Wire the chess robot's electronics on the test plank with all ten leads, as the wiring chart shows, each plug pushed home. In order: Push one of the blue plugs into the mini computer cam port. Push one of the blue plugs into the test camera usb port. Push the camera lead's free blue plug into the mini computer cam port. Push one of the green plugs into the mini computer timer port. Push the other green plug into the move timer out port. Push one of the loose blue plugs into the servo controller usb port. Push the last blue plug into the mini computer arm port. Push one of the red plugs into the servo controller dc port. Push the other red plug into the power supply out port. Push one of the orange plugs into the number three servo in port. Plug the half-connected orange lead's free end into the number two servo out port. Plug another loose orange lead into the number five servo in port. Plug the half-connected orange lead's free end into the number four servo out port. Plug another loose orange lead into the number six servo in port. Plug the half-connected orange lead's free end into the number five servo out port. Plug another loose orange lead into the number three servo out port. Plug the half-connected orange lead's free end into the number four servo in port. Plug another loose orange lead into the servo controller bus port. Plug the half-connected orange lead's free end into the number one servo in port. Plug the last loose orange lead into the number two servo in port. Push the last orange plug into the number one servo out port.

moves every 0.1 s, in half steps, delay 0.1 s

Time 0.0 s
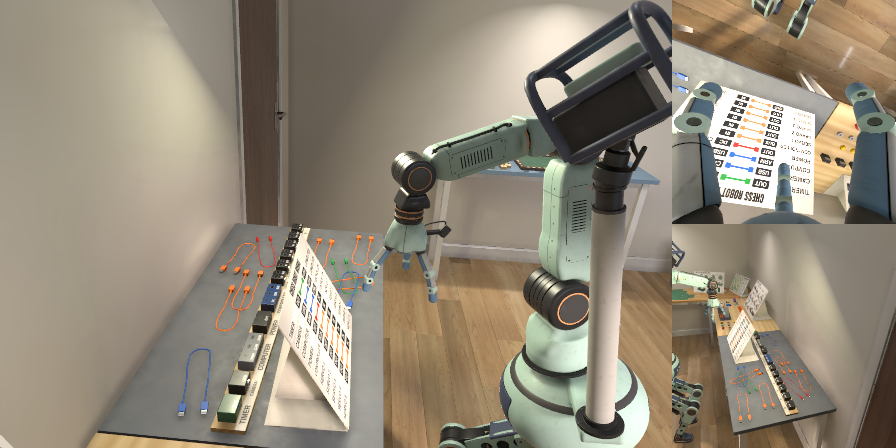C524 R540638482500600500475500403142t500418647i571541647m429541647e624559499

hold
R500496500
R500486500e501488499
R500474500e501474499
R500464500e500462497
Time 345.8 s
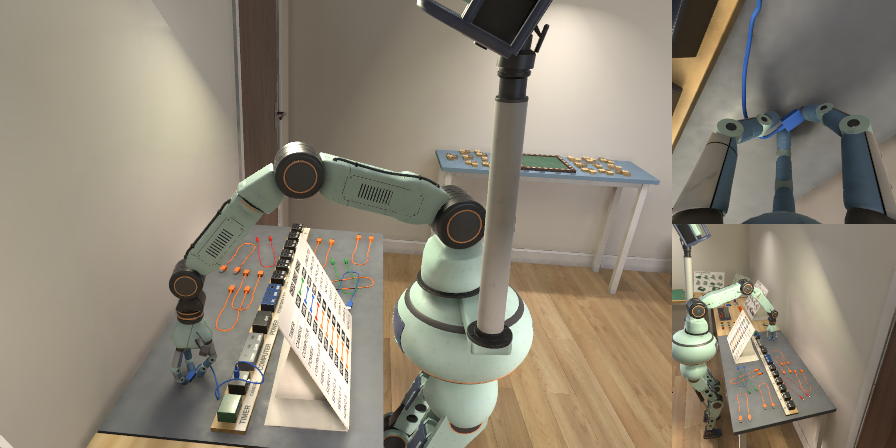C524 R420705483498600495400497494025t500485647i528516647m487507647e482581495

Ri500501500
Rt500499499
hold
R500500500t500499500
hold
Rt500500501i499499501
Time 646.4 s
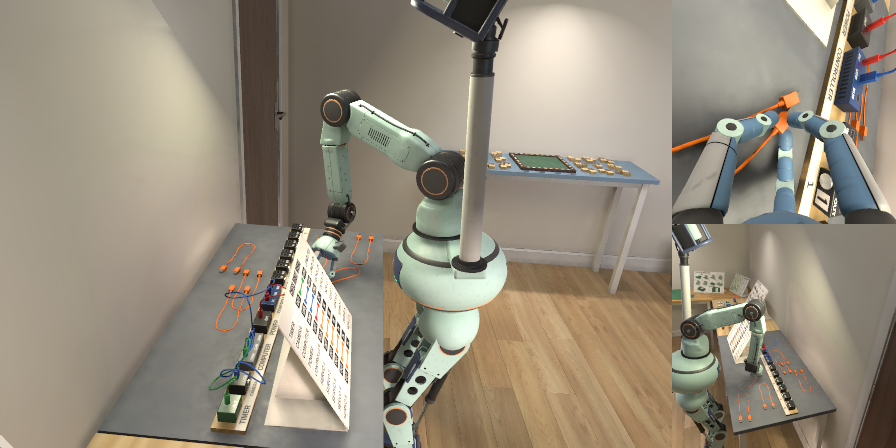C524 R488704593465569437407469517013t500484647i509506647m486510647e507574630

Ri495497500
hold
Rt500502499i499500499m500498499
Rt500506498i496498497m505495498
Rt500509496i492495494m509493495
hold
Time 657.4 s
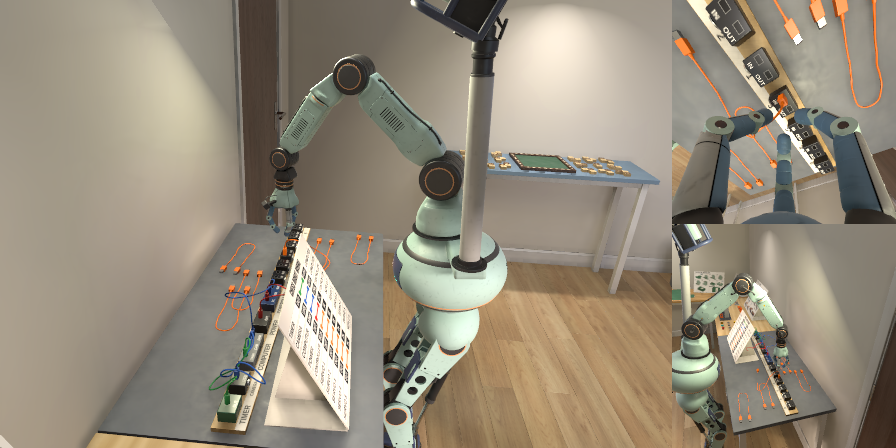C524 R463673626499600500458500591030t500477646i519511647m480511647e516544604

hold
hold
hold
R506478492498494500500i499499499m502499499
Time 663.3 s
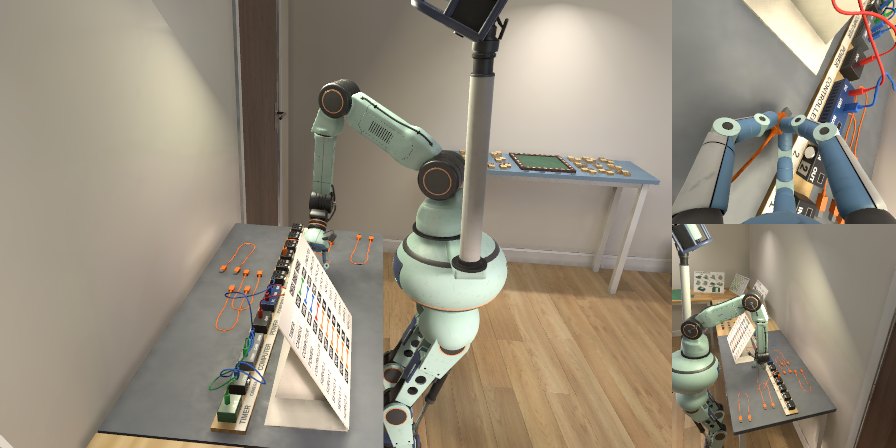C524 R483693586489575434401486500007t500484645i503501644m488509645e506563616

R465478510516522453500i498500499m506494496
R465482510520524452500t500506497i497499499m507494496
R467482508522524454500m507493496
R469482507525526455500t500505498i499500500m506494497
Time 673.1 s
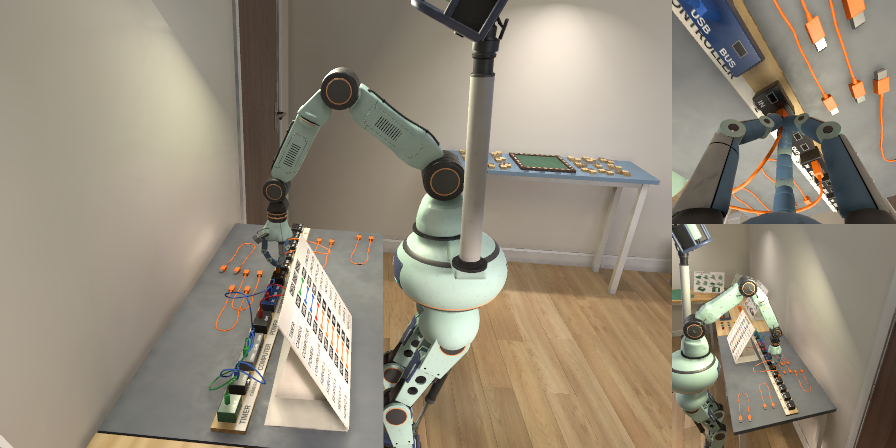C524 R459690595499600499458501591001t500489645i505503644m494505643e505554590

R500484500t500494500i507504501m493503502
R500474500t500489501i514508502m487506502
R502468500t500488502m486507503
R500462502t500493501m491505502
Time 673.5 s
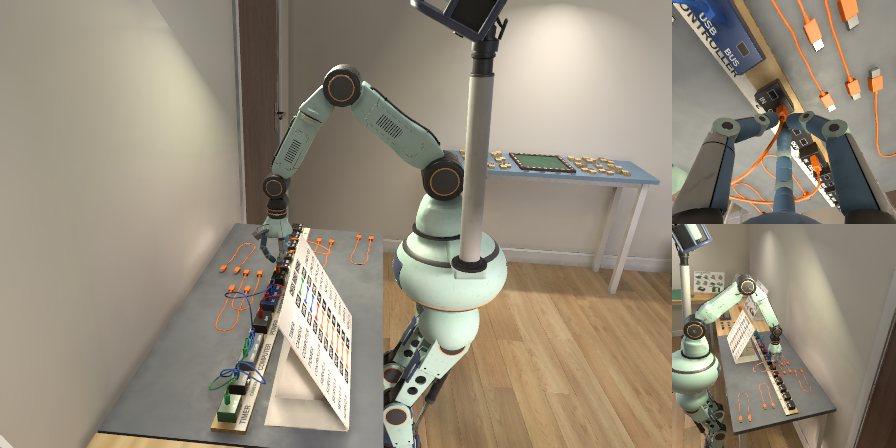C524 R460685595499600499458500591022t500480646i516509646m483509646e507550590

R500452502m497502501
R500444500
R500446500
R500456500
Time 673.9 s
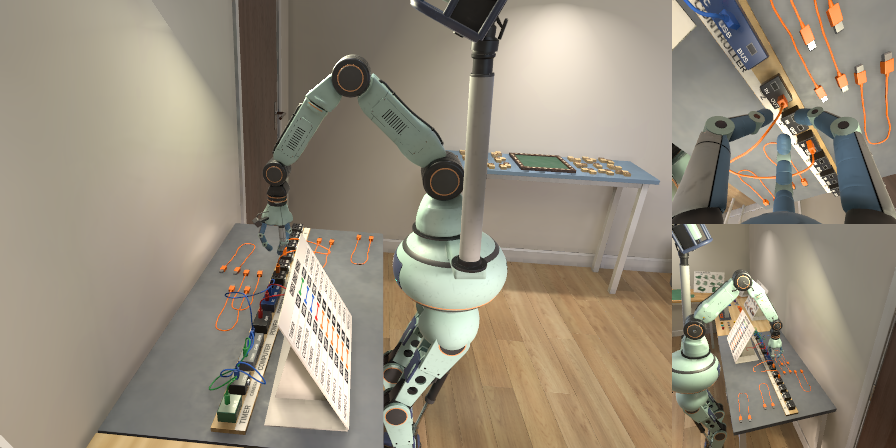C524 R460674595499600499458500591029t500477646i519511646m480511647e513543589

R500474500
hold
hold
hold
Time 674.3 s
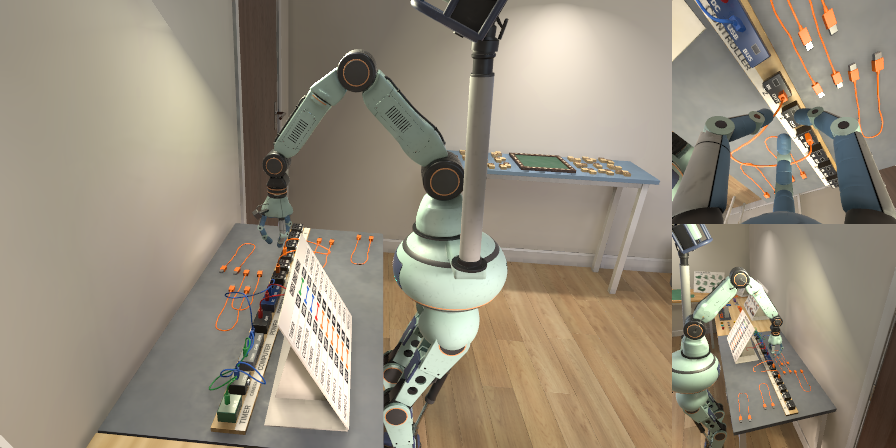C524 R460670595499600499458500591029t500477646i519511646m480511647e515541589

R502476508499506506500
R507456521499514513500
R521476546495532515500
R529510571491548516500
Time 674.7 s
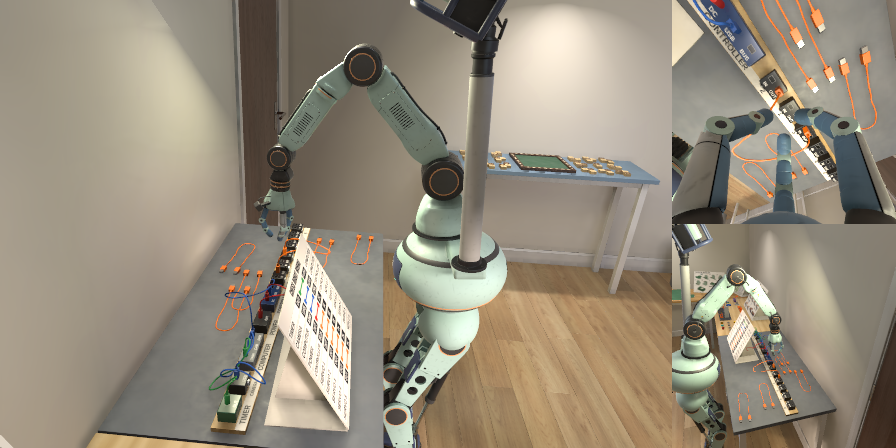C524 R461665600491600498469499595029t500477646i519511646m480511647e521536591

R531528581492558518500
R530528577496558519500
R529526571502558518500
R528526569506558517500
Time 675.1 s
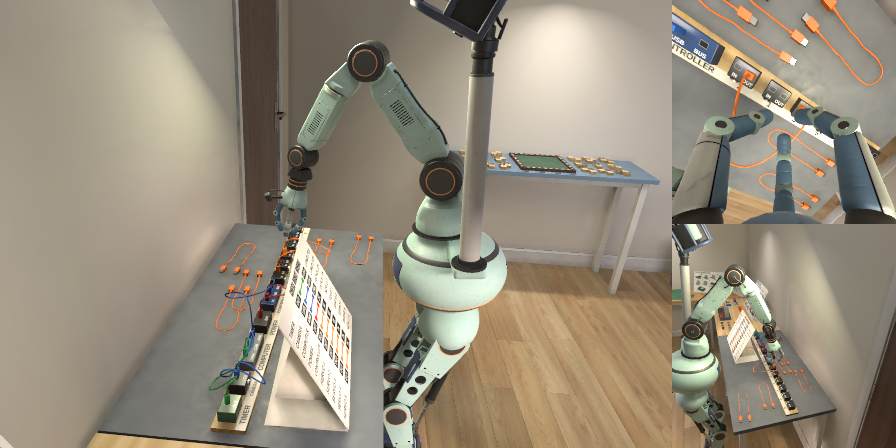C524 R467671617477597501512502599029t500477646i519511646m480511647e524536600

R528528569510558518500
R528528569516558517500
R528530569522556513500
R529532571527556508500
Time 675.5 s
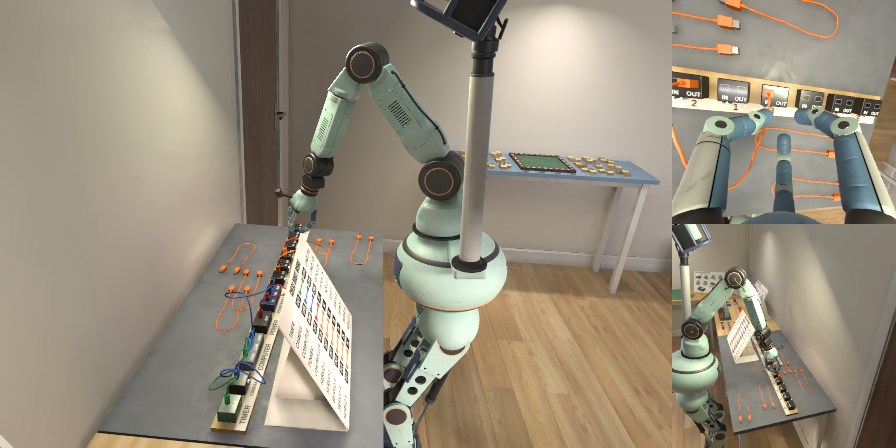C524 R473677633470593523553497585029t500477646i519511646m480511647e522539604

R529530573531554503500
R528530576535552502500
R526532578537552500500
R527534580536550498500
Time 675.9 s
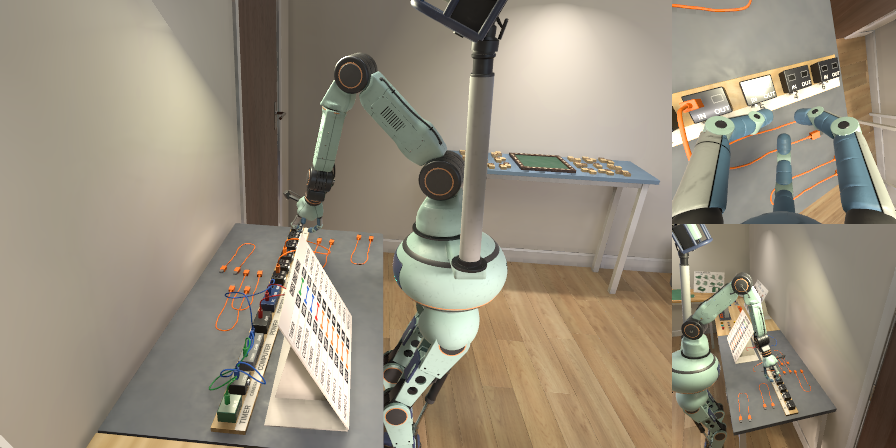C524 R480683651484583553582482554029t500477646i519511646m480511647e513548606

R525540580536548496500
R523546575532544495500
R513552548521530495500
R504552518509512496500
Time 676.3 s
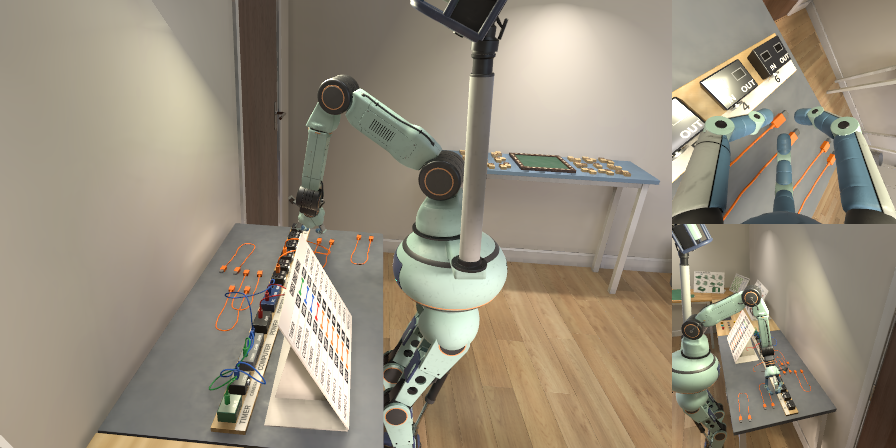C524 R486693667507570571593470521029t500477646i519511646m480511647e502565612

R499532502503502497500
R498512499
hold
hold
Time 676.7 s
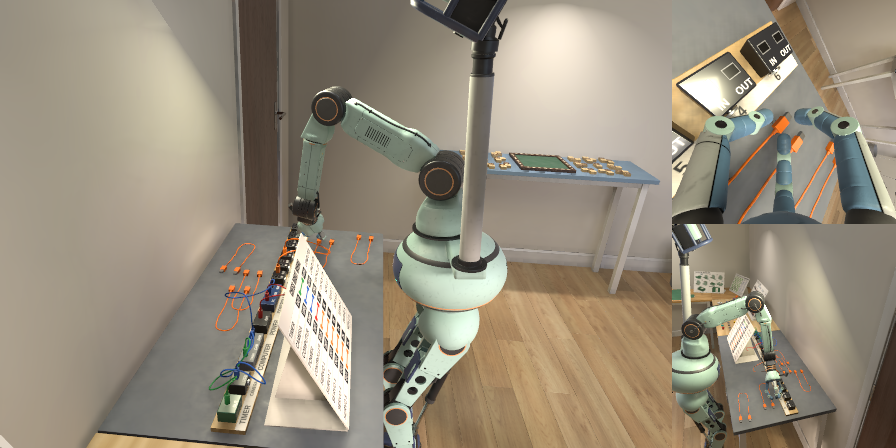C524 R486697667508569572593469520029t500477646i519511646m480511647e500570612

hold
hold
R514508509
R529516518
R526522516
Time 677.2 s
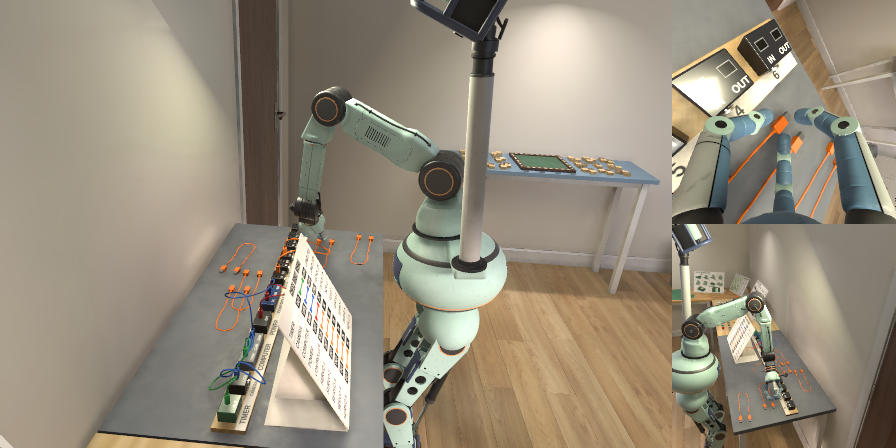C524 R489698669508569572593469520029t500477646i519511646m480511647e500571614

R514524509
R504524501500498500500
R502522500
R500512500
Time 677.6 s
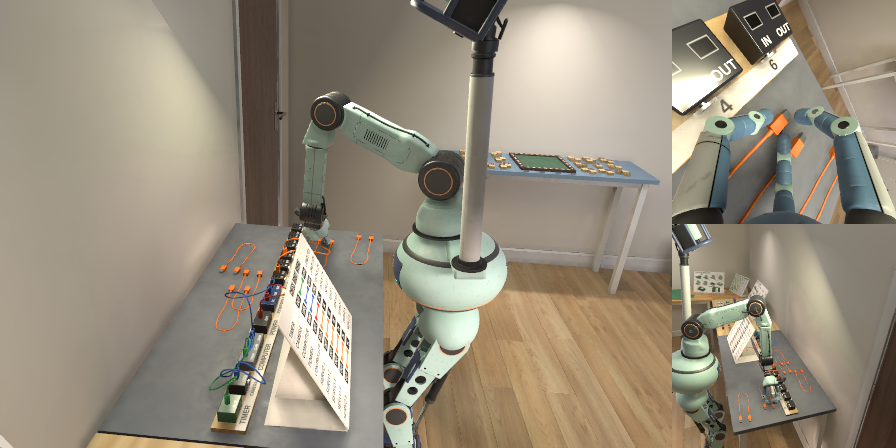C524 R491704670508569572593469520029t500477646i519511646m480511647e499575616

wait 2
R500502500
R500504500
R500504500
hold
Rt500500501
Rm498499500
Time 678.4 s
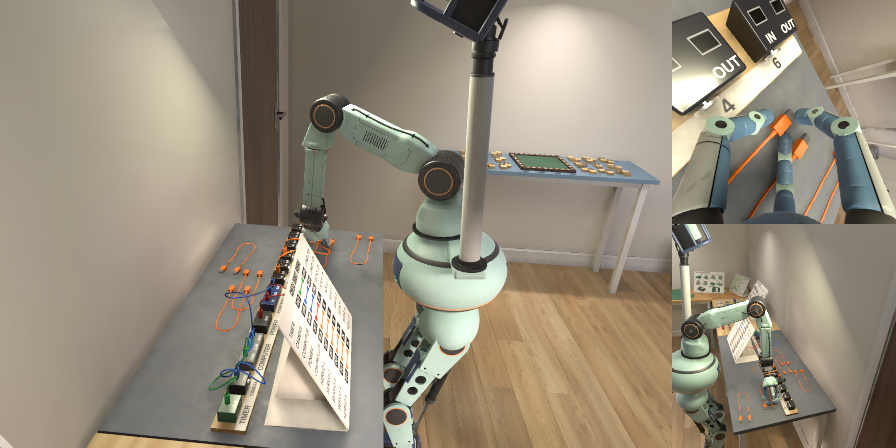C524 R490704670508569572593469520028t500478646i519511646m482512646e499576616

Rt500504500i496498500m503496500
Rt500504500
R500504502t500505500
Rt500504500i496498500m503497500
R500502500t500504500i496498500m503497500
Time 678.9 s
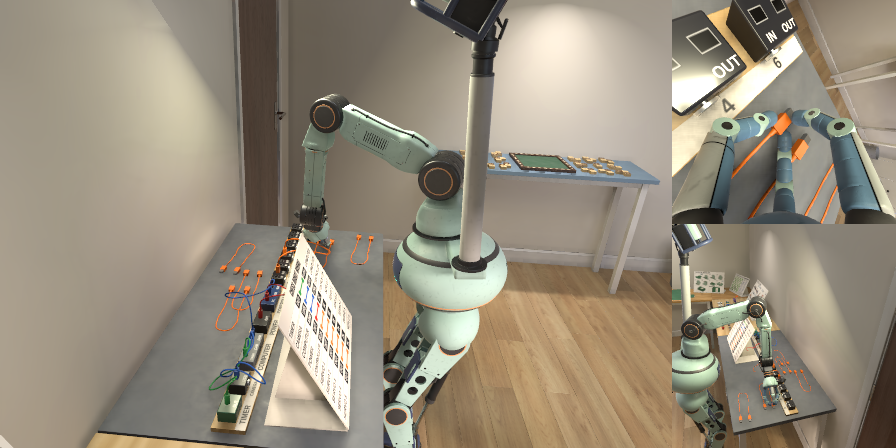C524 R491704670508569572593469520019t500483646i515509646m485509646e499576616

Rt500499500i496498500m499500500
Ri496498500
Ri496498500
Ri496497500
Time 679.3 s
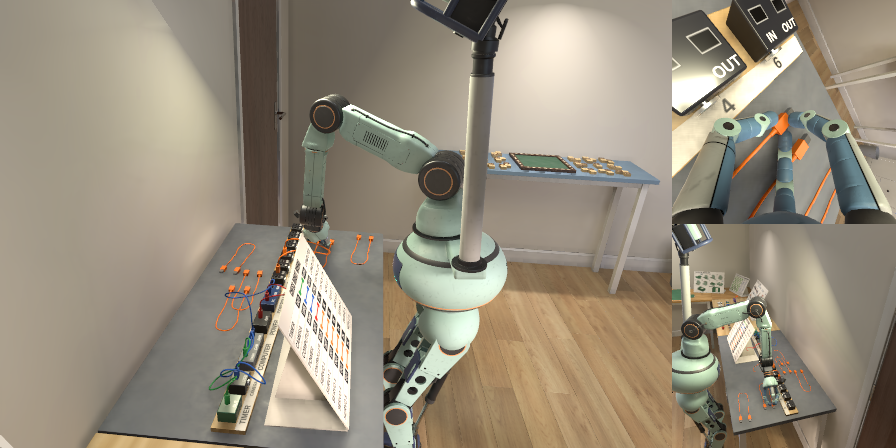C524 R491705670508569572593469520015t500483646i511507647m485510646e499576616

Ri496497500
Ri496497500
Ri496498500
Rt500500501i499500499m500499500
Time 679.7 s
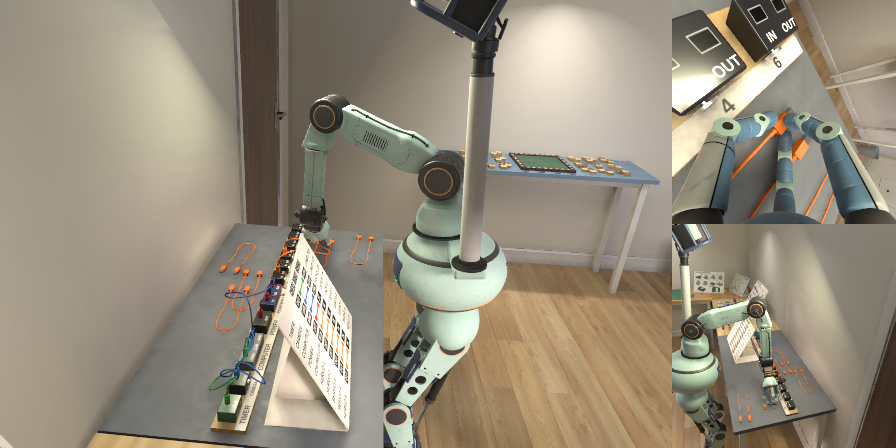C524 R491705670508569572593469520012t500483646i507504647m485510646e499576616

Rt500503499i496498497m504496498
Rt500506497i492496494m508494496
Rt500507497i492496495
Rt500505498i494497497
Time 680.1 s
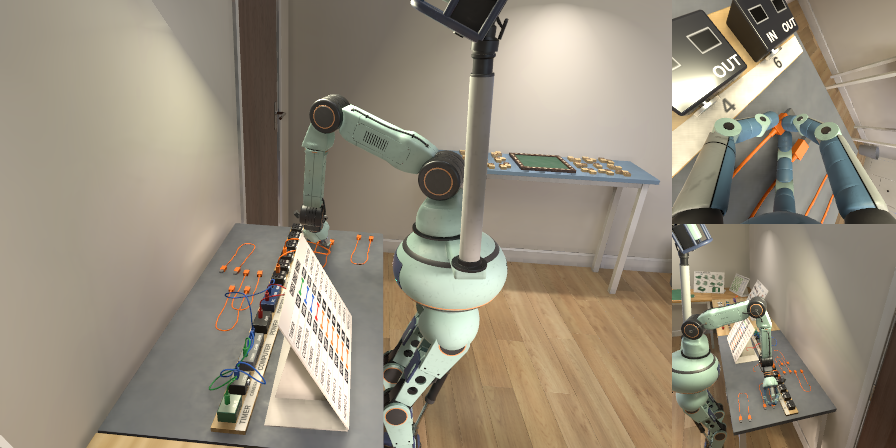C524 R491705670508569572593469520008t500485646i504503645m487509646e499576616

Rt500506497i494496496
R500502500
hold
hold
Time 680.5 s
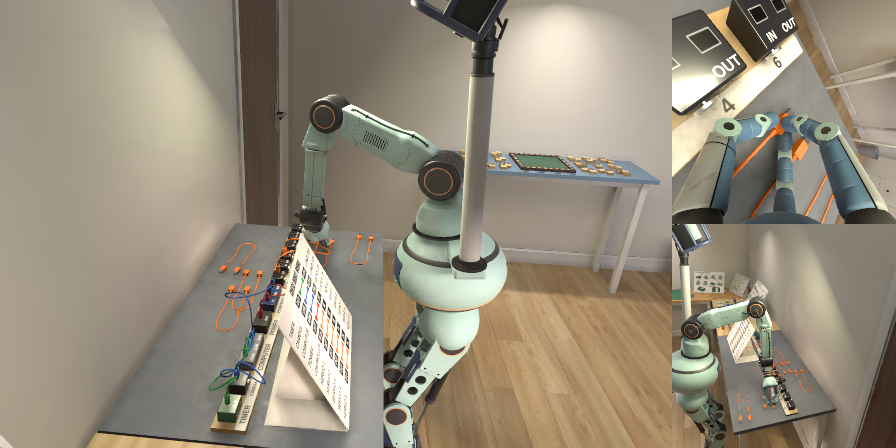C524 R491705670508569572593469520008t500485646i504503645m487509646e499576616

hold
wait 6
R500472500497498503500
R498440499489494507500
R491426496472484513500t500504498i498499499
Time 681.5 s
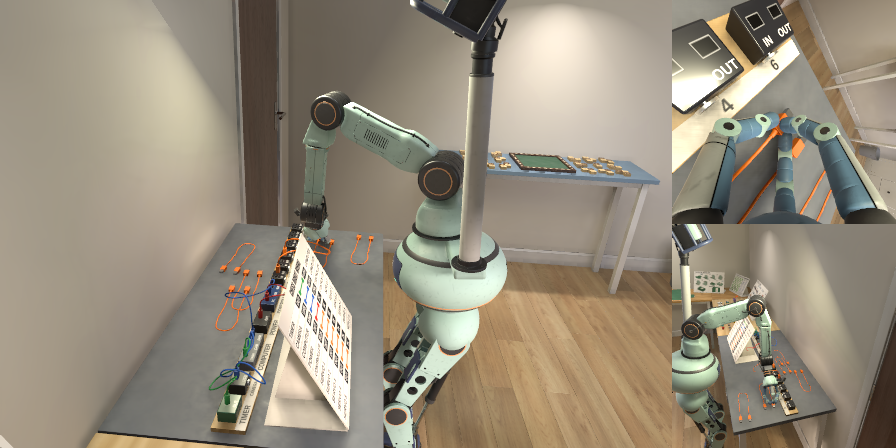C524 R490698670505572570593471523006t500485645i502501643m487509646e502569616

R486426491455472517500t500505498i498499499m508494496
R483434488446464515500
R480442486447458510500
R476450483450452507500
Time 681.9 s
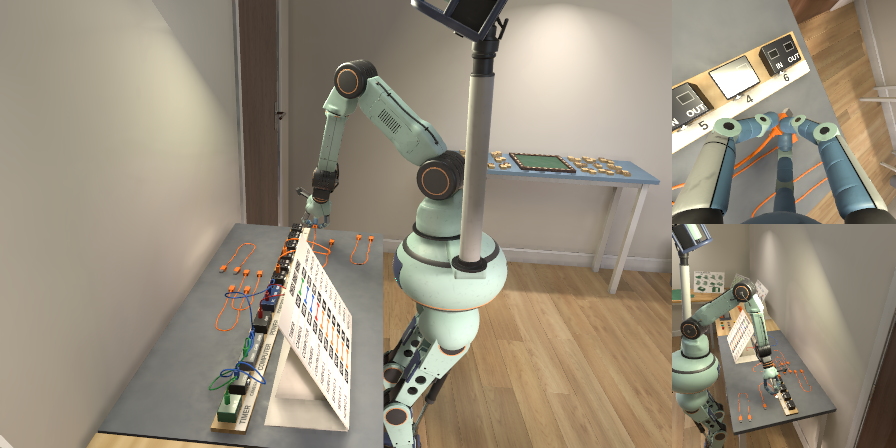C524 R486684666482590539585494553007t500485646i503501643m487509646e521547620

R473456482453448503500
R471466480458446495500t500506497i498500499m507493495
R466476479465442490500
R464486478470440484500
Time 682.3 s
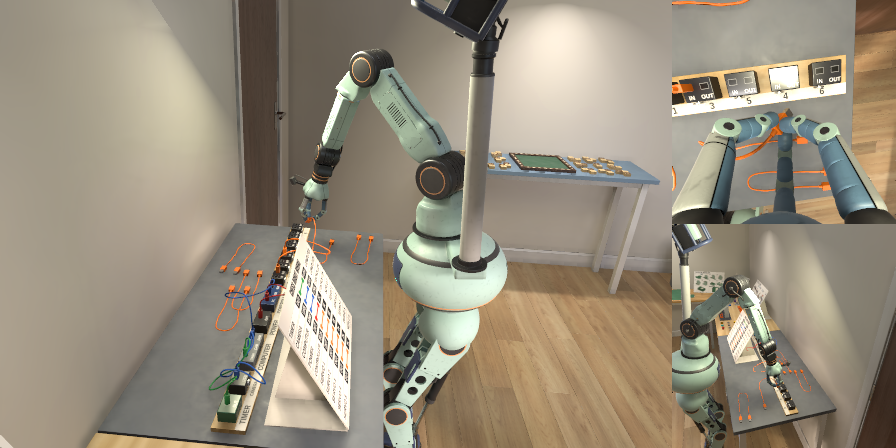C524 R480677660477597502557512581006t500485646i502501643m487509646e527544624

R464492478473440480500
R464498478476440477500
R464502478482440473500
R464502476487442470500
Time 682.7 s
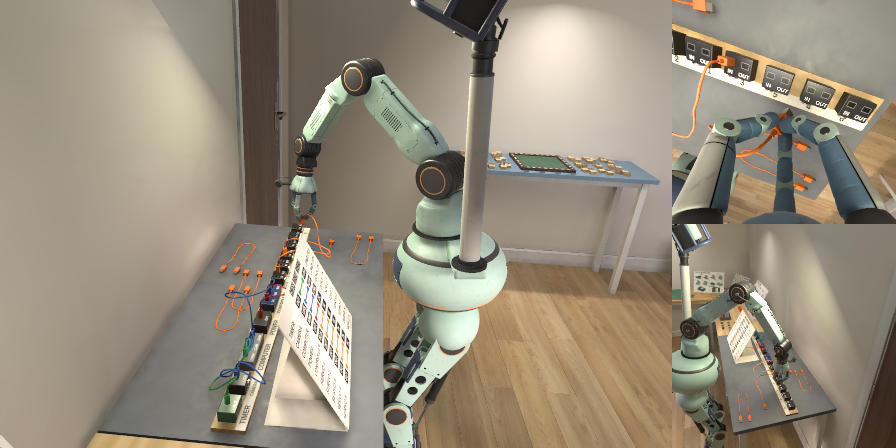C524 R473676655499598480519520596006t500485645i502501643m487509645e519553627

R463502472490442467500t500505498i500501501m505493496
R460504470494444464500t500504498i501501501m504493497
R460510468497446462500t500505498i500501501m506493496
R459522466501448461500i499499500m507493496
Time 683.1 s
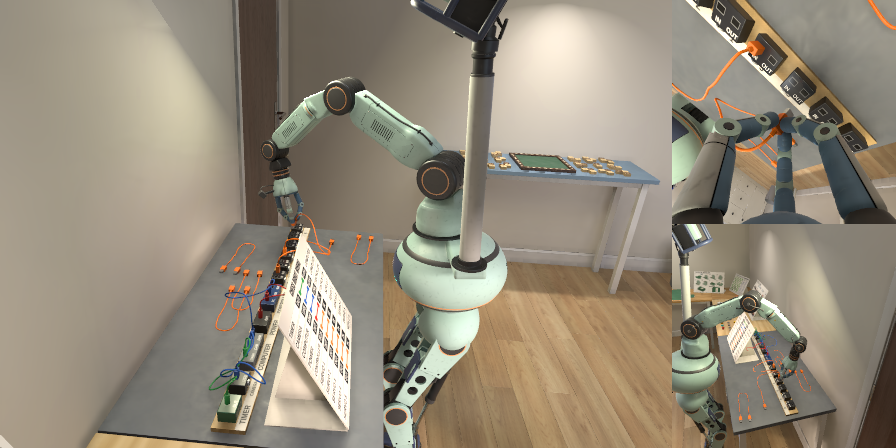C524 R466676648534593482483524596007t500485646i503502644m486509646e505569623

R461536466505452460500t500506497i498499499
R474550477503470470500
R490556490501488485500
R500538500t500505498i500499500m506493496
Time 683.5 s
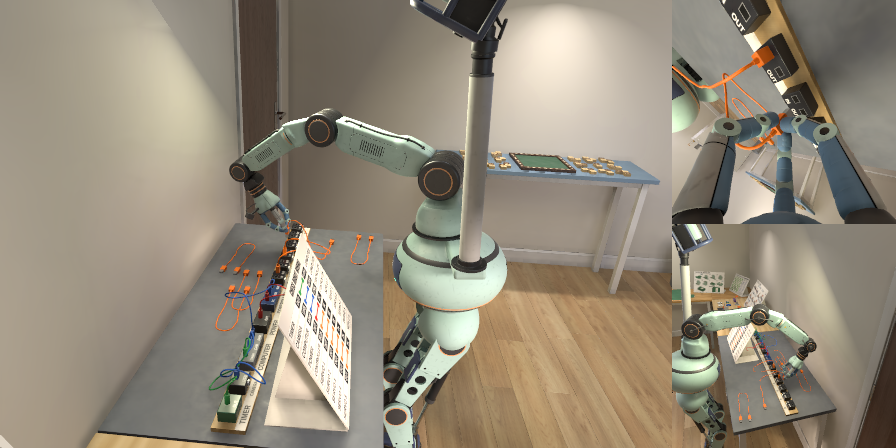C524 R460686644555583494467528590007t500485645i503502644m487509646e495591617

Rt500504498i501500501m505494497
R500500500500500500500
R500500498
hold
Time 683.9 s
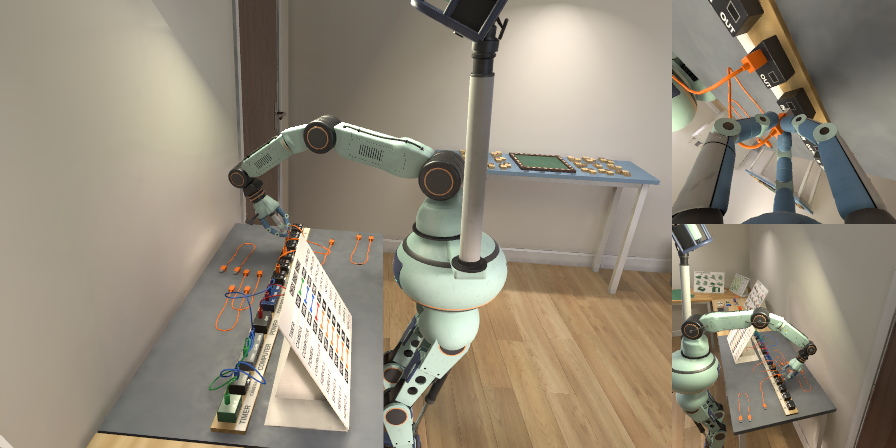C524 R461687644556583494467528590008t500484646i504502645m486509646e494592617

hold
R503510503500502490500
R505518503497502480500
R502518501496502484500
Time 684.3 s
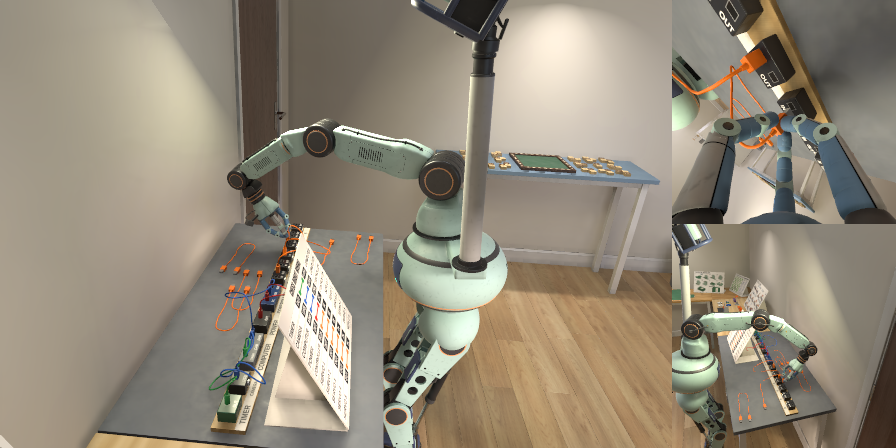C524 R461689644561579493470531590008t500484646i504502645m486509646e493600618

R500510500t500506498i498499499m506494497
R502506500t500505498i500500499m505494497
R502504500
R500504500
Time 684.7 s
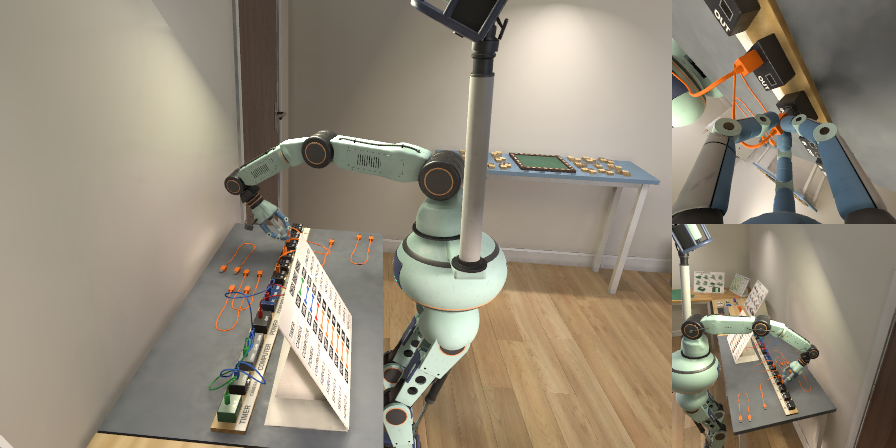C524 R461691644563577492471533590008t500485646i504502645m486509646e493604618

R500504500
R500504500t500503499i501500501m504495498
Rt500502499i499500500m503497498
hold
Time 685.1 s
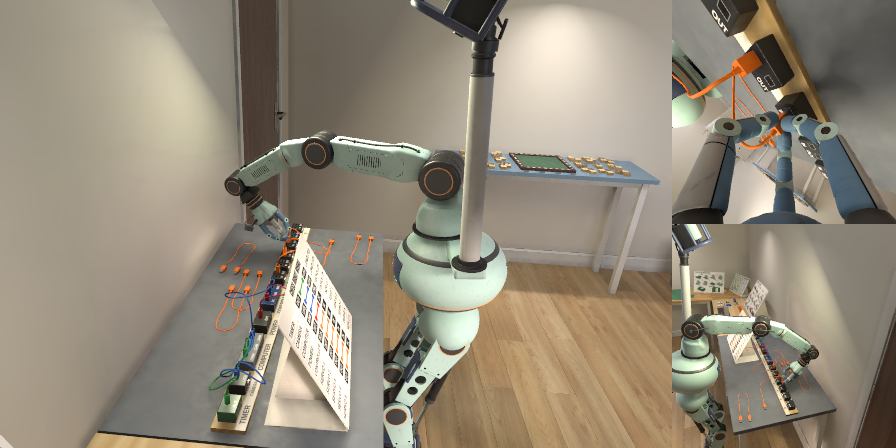C524 R461691644563577492471533590009t500484646i504502645m486509646e493605618

hold
R500504500t500505498i496497498m506495497
R502504500501500504500t500506497i496497497m507494496
R502506500t500507497i496497497
R502508501501500504500t500508496i494496496m510493495
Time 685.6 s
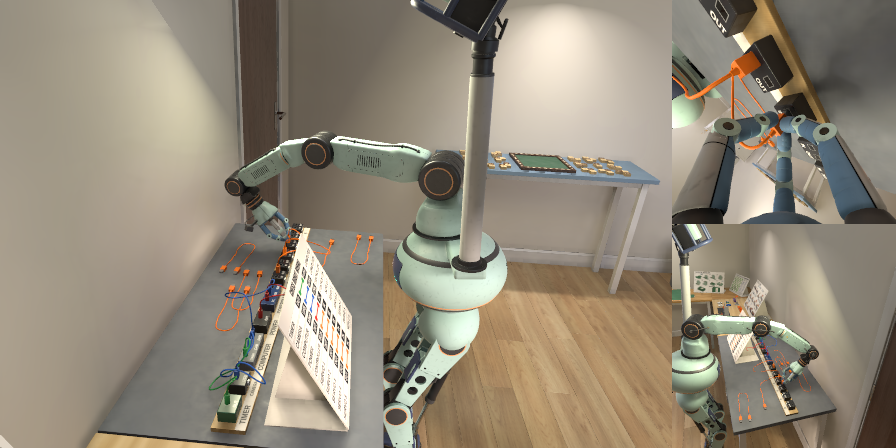C524 R461692644562578492471532590007t500484646i503502644m486508645e493603618

R502510501t500510496i493495495m512492494
R502510500t500511495i491495494m514491492
Rt500512494i489494493m515490491
Rt500514493i488493491m517489489
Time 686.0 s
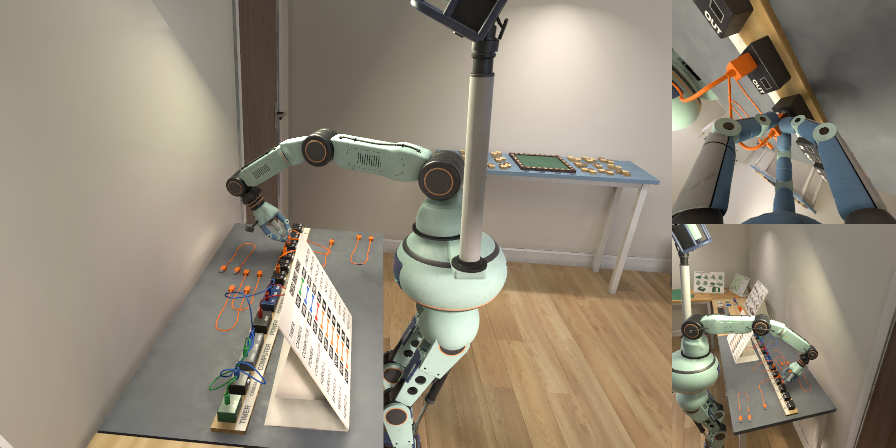C524 R461693644561579493470531590006t500485646i502501643m487508645e493603618

hold
hold
R500500500i489493492
hold
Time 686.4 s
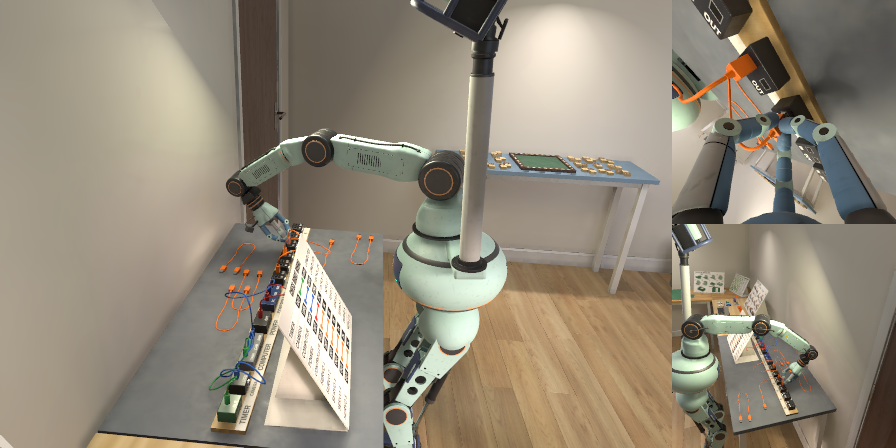C524 R461693644561579493470531590005t500485645i502501643m487508645e493603618

hold
hold
R500500500
hold
hold
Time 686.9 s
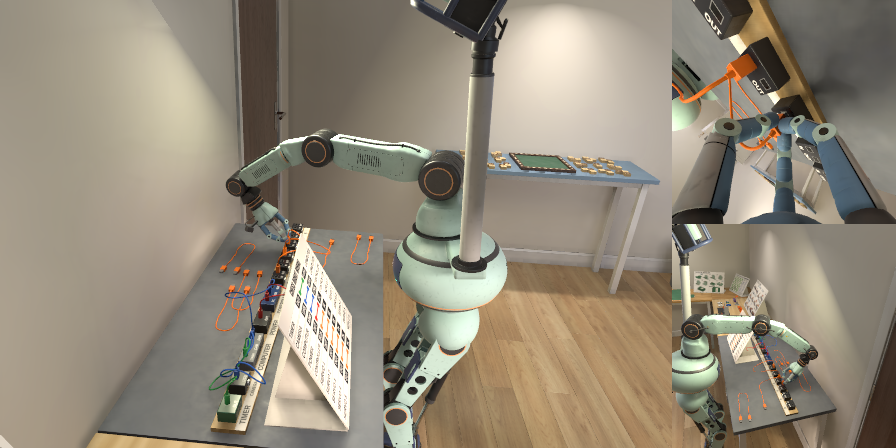C524 R461693644561579493470531590005t500485645i501501643m487508645e493603618

hold
Rt500510495i493495495m512492493
R502502500t500503499i498499499m504498499
R504504501t500499500i501501500m499501500
Rt500497500i503502500m497501500
Rt500496499i504502500m497502499
Rt500497500
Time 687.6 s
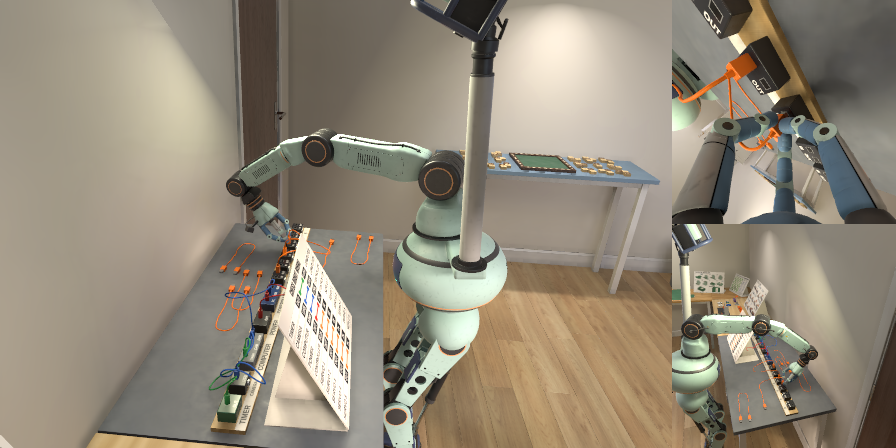C524 R462693644561579493470531590010t500483646i503502643m485510646e493603618

Ri504502501m498501500
Rt500500501i510506502m500499501
R500498500500500502500t500500501i511506503m500499501
R500492500500500508500i509505503m500499501
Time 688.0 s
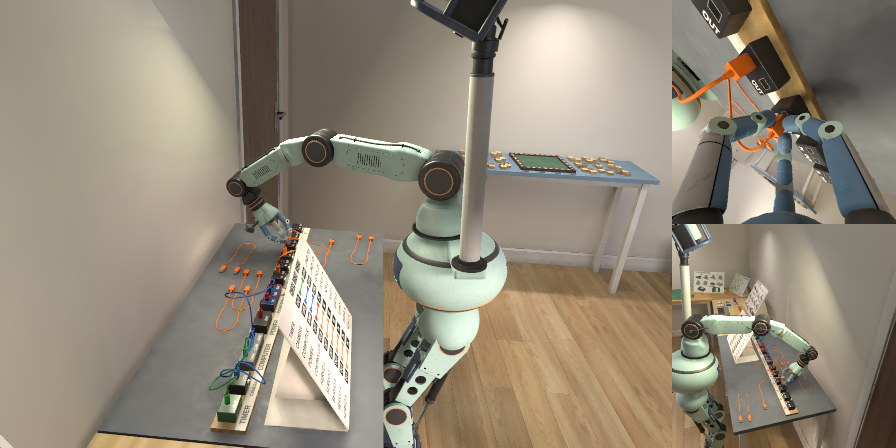C524 R462693644561579493470531590018t500480646i510506644m483510646e493602618

R502484500502500516500i506503502m499500501
R506478499502498528500t500499500
R508474498504498542500i502501500
R512476497504500554500
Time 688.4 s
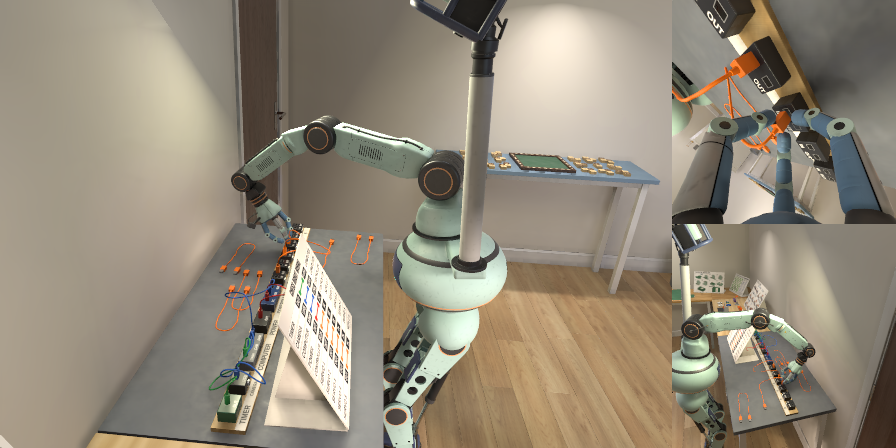C524 R462690644548588494465525590024t500480646i517510647m482510647e497581618

R514480499505500558500
R514486499505498558500
R514490497505498550500
R508494498504500528500
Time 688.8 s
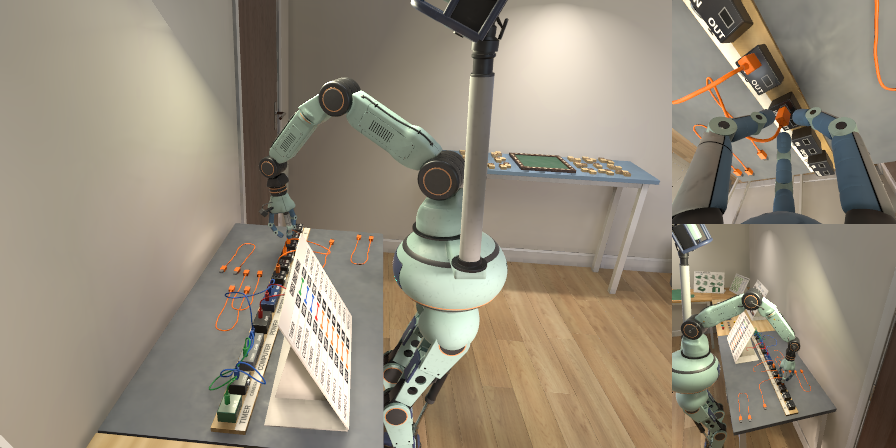C524 R464687644508600499458505591025t500479646i518510646m482510647e509558617

R502498501500500510500
hold
R500500500500500500500
R500500500
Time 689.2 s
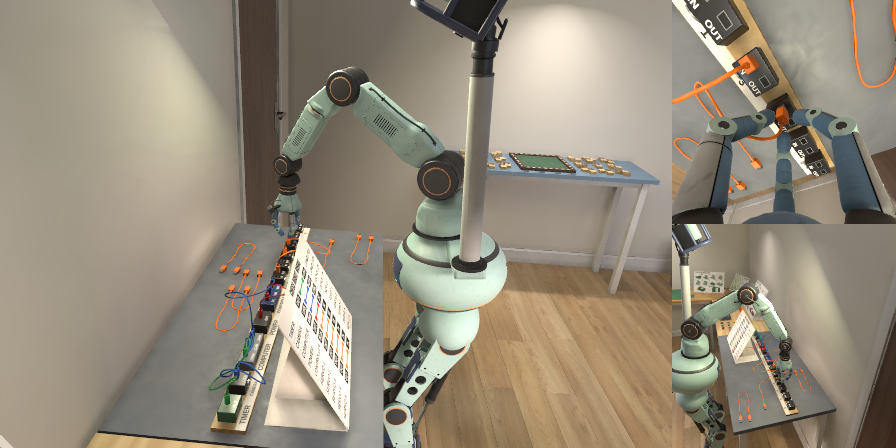C524 R464686644499600499457500591025t500479646i518510646m482510647e511556617

hold
Rt500505500i496498500m505497500
hold
R500500502t500505500i496498500m505497499
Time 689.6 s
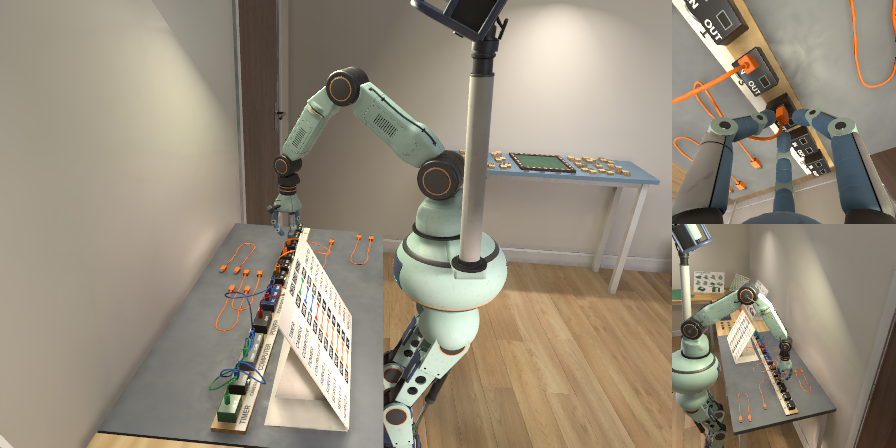C524 R464686644499600500457500590019t500483647i515509647m485508647e511556617

Rt500505500i496498500m505497499
R500502502t500504500i496498500
R500506500t500502499i497498499m504498499
R500508500t500506497i492495496m508496496
